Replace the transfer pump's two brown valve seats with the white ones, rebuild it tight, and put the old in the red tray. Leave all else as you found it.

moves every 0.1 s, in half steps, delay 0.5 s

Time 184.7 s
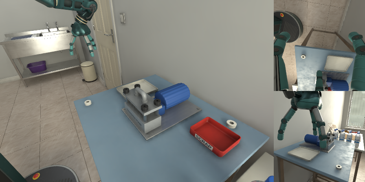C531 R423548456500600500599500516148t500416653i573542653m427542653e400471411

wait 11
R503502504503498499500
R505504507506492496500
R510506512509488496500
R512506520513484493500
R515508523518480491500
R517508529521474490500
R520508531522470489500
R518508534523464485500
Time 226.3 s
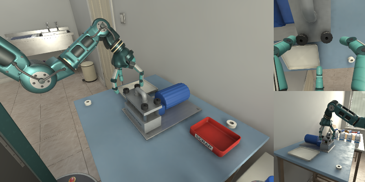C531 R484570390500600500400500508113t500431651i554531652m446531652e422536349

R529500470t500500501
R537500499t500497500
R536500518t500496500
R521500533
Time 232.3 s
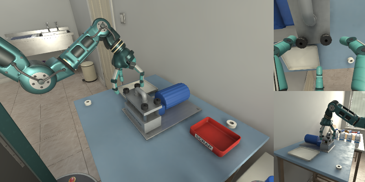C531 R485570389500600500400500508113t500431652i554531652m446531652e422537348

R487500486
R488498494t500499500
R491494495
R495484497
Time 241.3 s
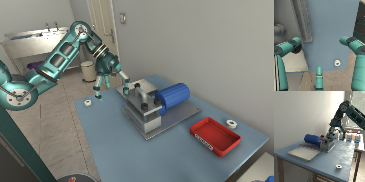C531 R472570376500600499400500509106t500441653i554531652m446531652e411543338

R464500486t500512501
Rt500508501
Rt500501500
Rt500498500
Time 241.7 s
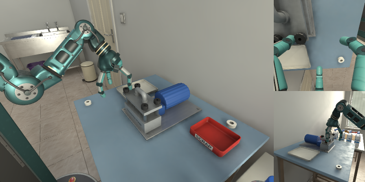C531 R471570384500600500400500508114t500430651i554531652m446531652e412542342

Rt500497500
hold
R497498501
hold
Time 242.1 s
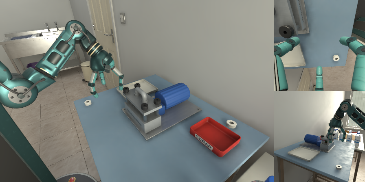C531 R464570383501600500400501507106t500440652i554531652m446531652e408543340

hold
hold
hold
hold
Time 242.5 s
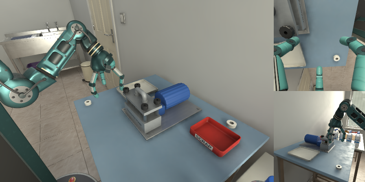C531 R464570383500600500400500508108t500438653i554531652m446531652e409543340

R500500482
R505500464
R514500464
R525500472
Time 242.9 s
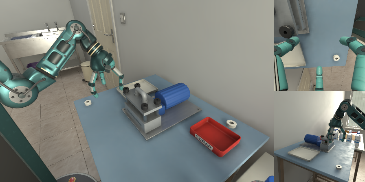C531 R464570383500600500400500508108t500438653i554531652m446531652e409543340

R534500490t500497500
R538500506t500494499
R532500525t500492499
R520500540t500491499
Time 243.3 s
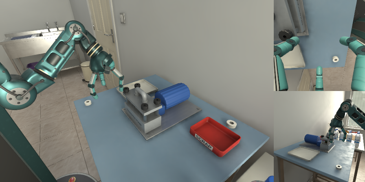C531 R464570380500600500400500508107t500439653i554531652m446531652e408544338

R502498548
R481500542
R466500523t500504501
R461498502t500506501
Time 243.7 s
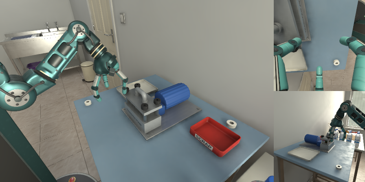C531 R470570376500600499400500508105t500443653i554531652m446531652e410543338

R466498483t500507501
R477502470t500505501
R484502474t500502500
R488500485t500501500
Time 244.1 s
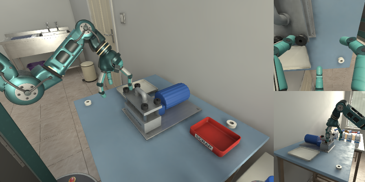C531 R472570383500600500400500508113t500430651i554531652m446531652e413542342

R488498492t500499500
R489496495
R493484496
R496476498
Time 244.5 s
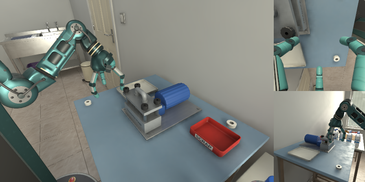C531 R465570381501600500400501507108t500438653i554531652m446531652e408544339

R500482500
hold
hold
hold
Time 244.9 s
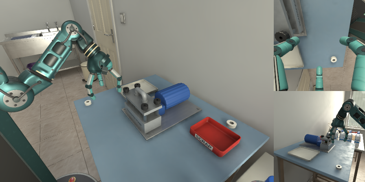C531 R462569379500600500400500508108t500438653i554531652m446531652e406544337

R500486500t500503500i497498501m503498501
R503474499500502500500t500508500i492495501m508495501
R509470500500508500500t500512499i489494500m511494500
R513472500500512500500t500509500i490494500m510494500
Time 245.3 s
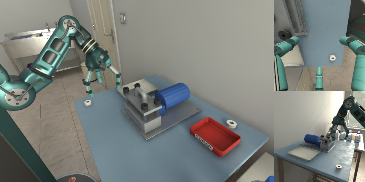C531 R462566379500600500400500508108t500438653i554531652m446531652e407544338

R520478501500518500500t500506500i490494500m510494500
R524482501500524500500t500503500i490494500m510494500
R527486500500526500500t500506500i490494500m510494500
R530488499500528500500t500511500i489494500m511494500
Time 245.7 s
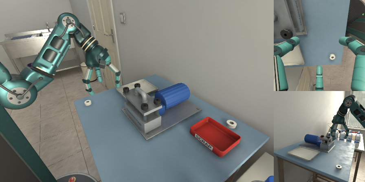C531 R462562379500600500400500509098t500443653i550529653m450529653e410543341

R530490499500528500500t500512500i489494500m511494500
R530490502500524500500t500512500i490494500m510494500
R530490502500516500500t500512500i495497500m505497500
R530492499500510500500t500502499i498499499m502499499
